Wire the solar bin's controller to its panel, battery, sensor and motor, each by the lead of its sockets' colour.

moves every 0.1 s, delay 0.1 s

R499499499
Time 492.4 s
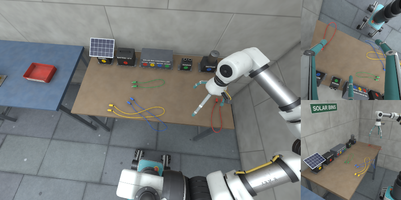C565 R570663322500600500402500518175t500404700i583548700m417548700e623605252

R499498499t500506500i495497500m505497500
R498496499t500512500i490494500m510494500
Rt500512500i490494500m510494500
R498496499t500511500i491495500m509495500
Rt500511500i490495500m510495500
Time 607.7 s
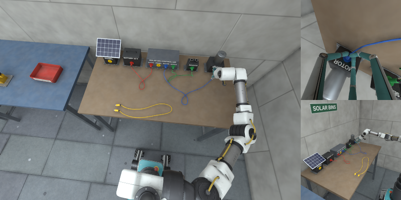C565 R631724415522577561403508524004t500486699i502499695m505508696e617675282

hold
Rt500539482i462480476
Ri461480476m531471476
hold
R498498501
R498498496
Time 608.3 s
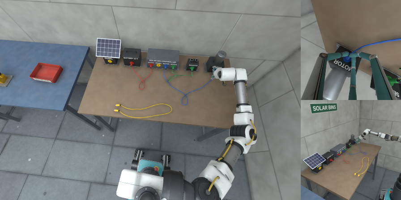C565 R631724415522576561403508524004t500486699i502499695m505508696e617675281

R498498495t500538482i462480476m530472476
Ri463480477m529472477
Rt500537483i464481478m529472478
Rt500533485i468483481m525475481
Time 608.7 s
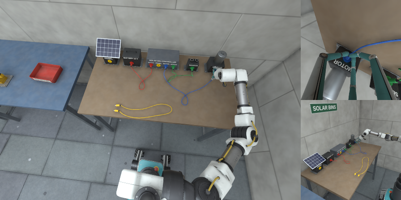C565 R630724413521576562403508524003t500487699i501499695m504508696e618676278

Rt500536483i465481478m528473478
Rt500536484i466482479m528473479
Rt500532486i470484482m526479482
Rt500518493i487494493m510488493
R498497497t500501499i507505502m490500501
Rt500495501i515510504m482504504
Rt500495501i519510504
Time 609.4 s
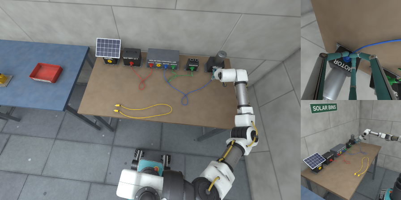C565 R630724413521576562403508523004t500486699i500501695m502511696e619676278

Rt500495501i519510504m490500502
Rt500499500i507503501m495497500
Ri499499500
Ri496498500
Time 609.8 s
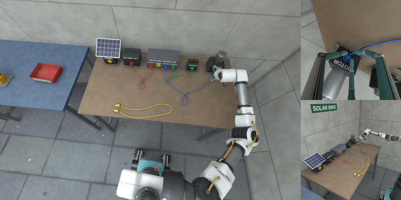C565 R630723412521576562403508523028t500481700i520512700m485511700e619676278

hold
R498495497t500499500i499500500m499500500
R496490493
R492483486t500496500i503502500m497502500
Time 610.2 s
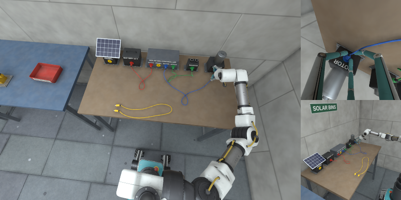C565 R630723412521576562403508523025t500481699i516510700m484509699e619676278

R486476478500499500500t500497500
R474475474500496500500
R460480472499492500500
R447488473499488500500
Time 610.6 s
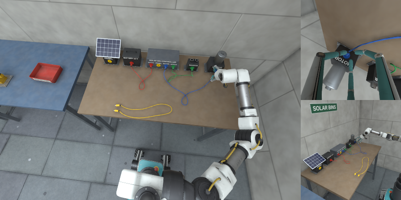C565 R626717407520576562403508522032t500478699i519511700m481511699e623674273

R439495474498486500500
R435499475498485501500e506503490
R433500475498485501500
R433499475498484501500
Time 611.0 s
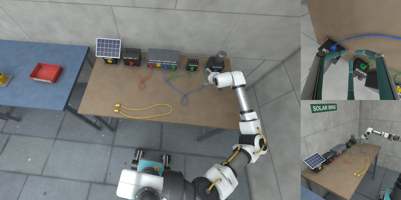C565 R607715399511576563401508508032t500478699i519511700m481511699e626675268

R433499476499484501500
R433500476499484501500
R433501476498484501500
R433500476498484500500
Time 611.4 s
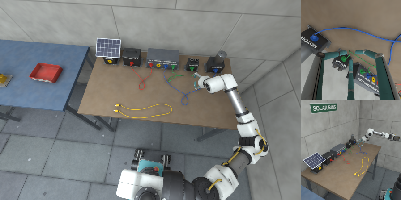C565 R585715391500577564401507490032t500478699i519511700m481511699e626676267

R433500476498484500500
R433499476499485501500
R433500477499485501500e490504511
R433500477498485501500
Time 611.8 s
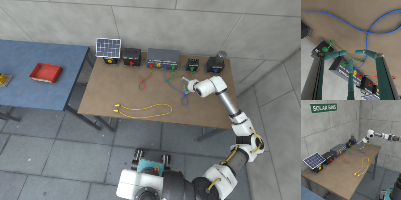C565 R562715383488578561404507473032t500478699i519511700m481511699e624678270

R433499477498484500500
R433500476498484500500
R433500477499484501500
R433500477499484501500
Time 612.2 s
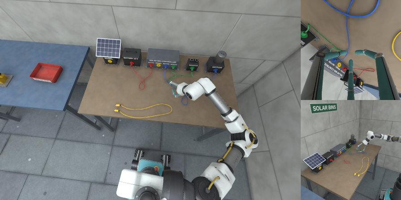C565 R540716375478579557410506456032t500478699i519511700m481511699e619680276

R433500477499484501500
R433500477499485501500
R433499477499485501500e474505524
R432500477498485500500e472504525
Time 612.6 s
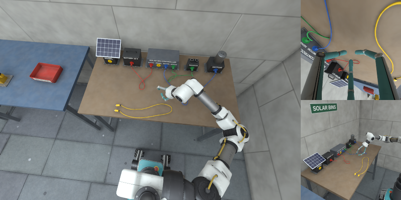C565 R518717368467580551419505441032t500478699i519511700m481511699e612683283

R432500477498484500500
R433500478499484500500
R433500477499484501500
R433500477499485501500
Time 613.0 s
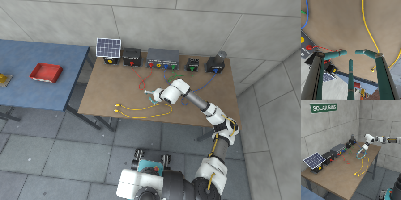C565 R495717360459581543431503428032t500478699i519511700m481511699e601684292

R432500477499485501500
R432500478499485500500
R433500478499484500500
R434502478499485501500
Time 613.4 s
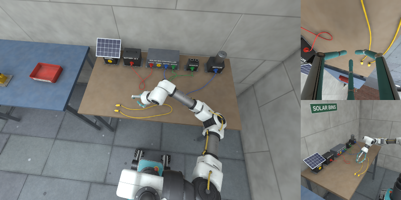C565 R473717352452581534445502417032t500478699i519511700m481511699e587686300

R435505479499485501500
R442510483499488501500
R453516489499491500500
R469516494
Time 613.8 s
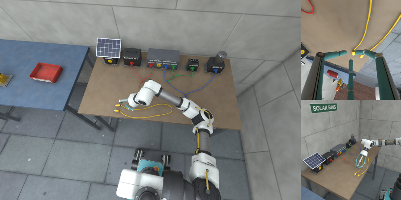C565 R454718345447581525458501409032t500478699i519511700m481511699e572687305

R484510497500497500500
R493504499
hold
hold
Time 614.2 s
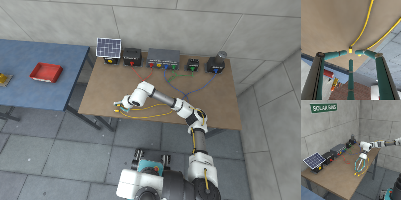C565 R444723343446581521464500407032t500478699i519512700m481511699e566689306

R499499499
R499501499t500498500i502501500m498501500
R498508500
R496517502500499501500t500498500m498501500
R496523502
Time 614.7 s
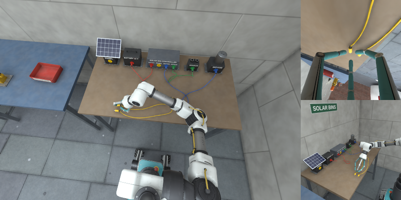C565 R444724343445581521464500407035t500476700i521512700m480512699e566689306

R496524502
R498520501
R498515499
R499511499i505501501
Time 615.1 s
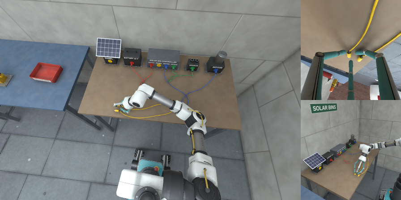C565 R443731344444580520465499406034t500475700i517512698m479512699e566693304

Rt500503500i504499503m502499500
Rt500508500i502497503m507496500
R498506500501500499500t500512500i499495504m510494500
Rt500512500i504498504m510494500
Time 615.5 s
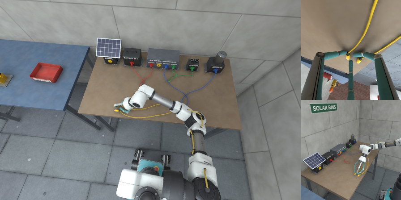C565 R443733344444581520465499406024t500479700i508509696m481511700e566694304

Rt500505500i503497503m504497500
Rt500508497i496493498m509494496
Rt500525489i474481485m530482484
Rt500542478i457472469m549471467
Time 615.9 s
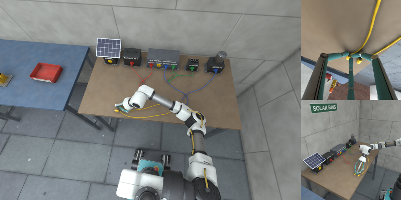C565 R442733345444580521465500406010t500487700i504505698m489508700e565694304

Rt500546475i454471464m549468463
R499502498t500545475i453471463m547468463
hold
Ri454472465m541465465
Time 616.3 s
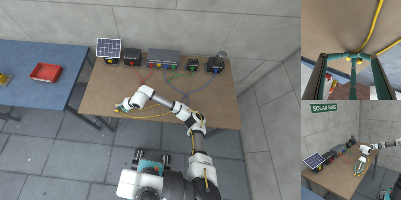C565 R443733345444580521465501406002t500489697i500501695m503510695e566694304

hold
hold
R500491499e502493503
R500479499499501500500e502486506
R503463502499503500500i455473466m539465466e502479509
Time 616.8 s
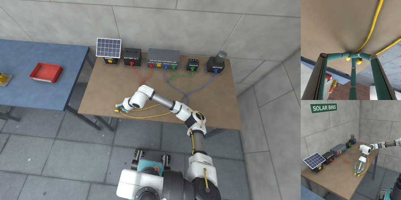C565 R443732344445581521465500406002t500489698i500501695m504510695e566694304

R508453505500505500500t500539481i461476474m533469474
R517450512500510500500t500532486i469481481m525473482
R525451519500516500500t500524490i477486488m516478488
R532453524500521500500t500521492i482488491m512481491
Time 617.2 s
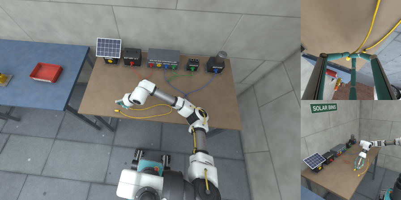C565 R446720346446581524460500408003t500489698i500501695m503510695e567686307

R536456527500523500500m512481491
R538463529500524499500
R539469530500525499500
R540476532500525500500t500521492i483489491
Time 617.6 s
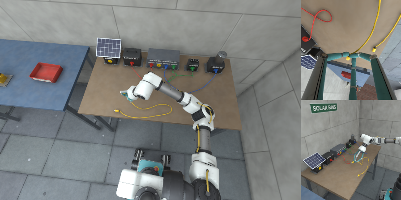C565 R459704357454581538436500423003t500488698i500501695m502510696e572678308

R540482532500525500500
R542491533500525500500
R542498534500525499500i483489492m512481492
R543506535500526499500
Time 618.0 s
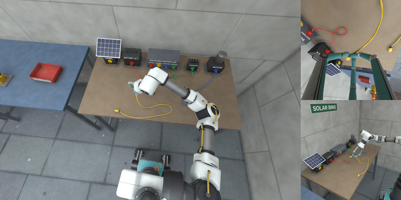C565 R474699369467581549417499444003t500488698i501501695m502510696e577672308

R543513536500526499500
R544521537500525500500
R545527537500525500500t500520493i484490492m511482492
R546531538501525500500
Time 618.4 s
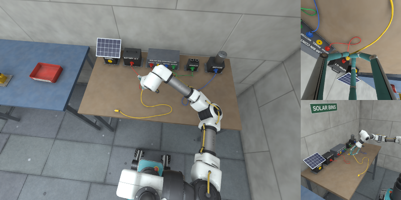C565 R490704382482581556405499470003t500488698i500501695m502510696e580672307

R546532538501525499500i485490493
R543533539501524499500t500520493m510483493
R540534538500522499500t500519493i486491493
R530531534500516500500
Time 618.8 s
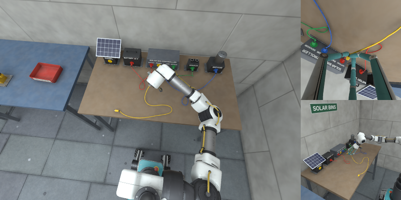C565 R506715395498581559400499498003t500487699i500501696m502510696e581675306

R520526528500511500500m509484493
R511517518i487492494m509484494
Rt500518494
hold
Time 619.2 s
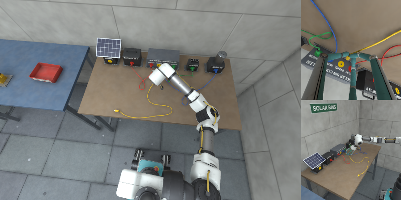C565 R514723404506581558401499511003t500487699i500501696m502510696e578678306

hold
hold
R498498509501503499500i488492494m508484494
R498498520501507499500
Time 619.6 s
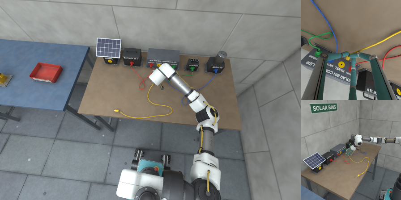C565 R514724404506581558401499511003t500487699i500501696m502510696e578678306

R498498532502510500500
R499498537502511500500t500517494i488493495
R500498536502509500500m507485495
R500497531
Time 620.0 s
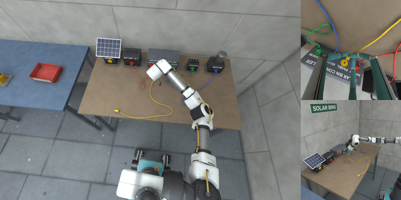C565 R514724413511580558402499520003t500487699i500501696m502510696e570676309

R500498522i489493495
R501499515
R501498510
R501498507
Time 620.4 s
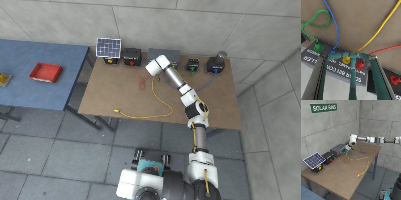C565 R515723422514580558403499524003t500487699i500501696m501510696e563673311

R500498505
Rt500519494i487492494m509484494
Rt500522492i483490491m513482491
R499499501t500526490i479487489m517479489
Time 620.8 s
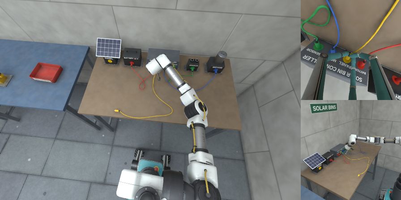C565 R515723424514580558403499524003t500487699i500501696m502510696e561672312

Rt500529488i476486486m520478486
Rt500531487i473484484m523476484
R500499503t500533485i470483482m525475482
R501499508m524475482
R502498514
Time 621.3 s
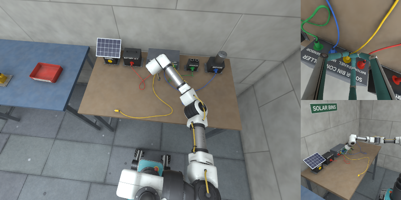C565 R515723424514580559403499524003t500487699i500500696m503509696e561672312

R502498518
R503498518t500534485i469482481m525474481
R503498514i468482481
R503498511t500537483i465481478m527473479
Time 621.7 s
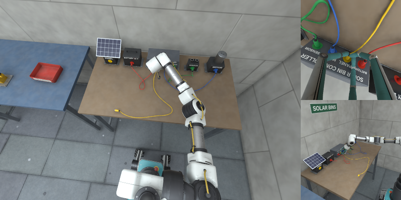C565 R515723427514581558403499525004t500487699i502500695m504509696e558671313

R503499506t500538482i464481477m527473478
R502499504t500539482i463481477m528473478
Ri463480477
Rt500539482i462479476m529471477
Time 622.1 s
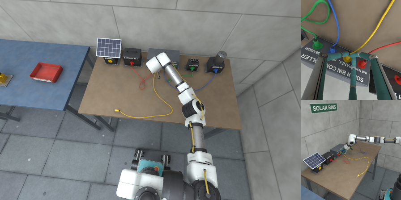C565 R515723427514581558403499525004t500487699i502500695m505509695e558671314

hold
hold
R501499500i463480477m528472478
R500499496
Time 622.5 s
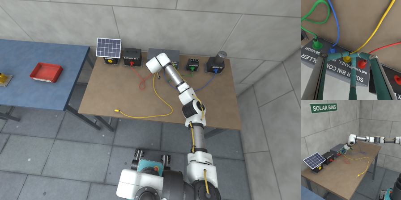C565 R515723427514580558403499525004t500487699i502500695m505509695e559671313

R500499496
Rt500537482i464480477m528472478
hold
Rt500530487i472485484m520477485
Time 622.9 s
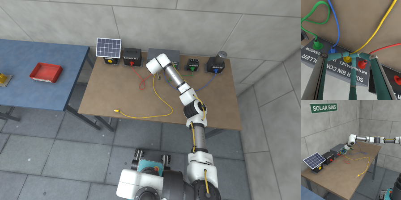C565 R515723425514580559403499525003t500488698i501500695m504509695e560672312

Rt500522492i482490491m511482492
Rt500518494i486492494m506484494
Rm507484494
Rm508485494
R499498498t500513496i493496497m503488497
Rt500503499i506503502m491495501
Rt500496500i514508503m483499503
Rt500495501i517509504m484499503
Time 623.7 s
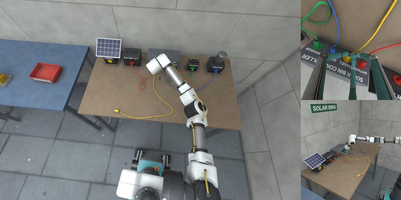C565 R515723425514580559403499524005t500486699i501502696m497510697e561672311

Rt500494501i517508504
Rt500497501i513505503m496501501
Ri504501501
Rt500501500i498498499
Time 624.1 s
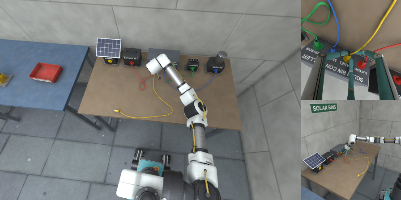C565 R515723425514580559403499524028t500481700i520512701m485510700e561672312

Ri496498499
R499497498t500500499m499500500
R498492494
R496486489t500498500i501500500m498501500
R493479480500498500500t500496501i502501500m497502500
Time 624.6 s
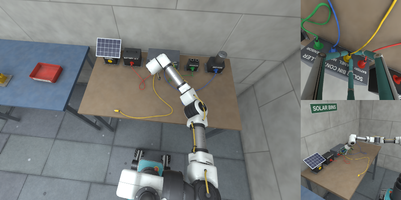C565 R515722424514580559403499524026t500481699i517510700m483510700e561672311

R487474471499496500500i503502500
R479478460499491500500t500498500
R470485451499485500500
R464495446500480499500
